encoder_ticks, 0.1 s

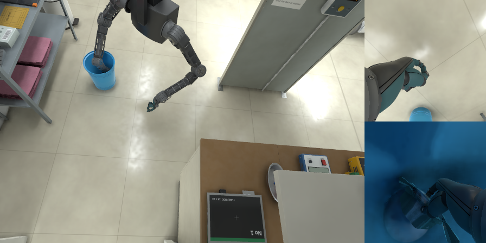R joints 7 37 -46 76 53 -68 -126, 320 -296 108, 28 -19 -94, -79 52 -34, 0, tips 15 40 123, 21 60 124, 2 47 125, -12 49 121. L joints -19 45 -12 106 59 -54 134, 397 270 280, 49 -76 -41, 24 -34 91, 0, tips 33 -78 94, 29 -110 121, 6 -40 64, -10 -37 59. Torso joints 87. Base. Camera 1052 850 1910, -41 -14 -90, -59 79 15
2130,2464,1527,2909,2646,1279,620,0,15,40,123,21,60,124,2,47,125,-12,49,121,1837,2557,1911,3249,2719,1431,3575,0,33,-78,94,29,-110,121,6,-40,64,-10,-37,59,87,0,0,2048

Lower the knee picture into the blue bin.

2130,2462,1527,2905,2646,1280,619,1,14,46,120,21,59,124,5,40,121,-12,49,121,1836,2558,1911,3249,2719,1431,3575,0,32,-79,95,29,-110,121,5,-39,64,-10,-37,59,87,0,0,2048
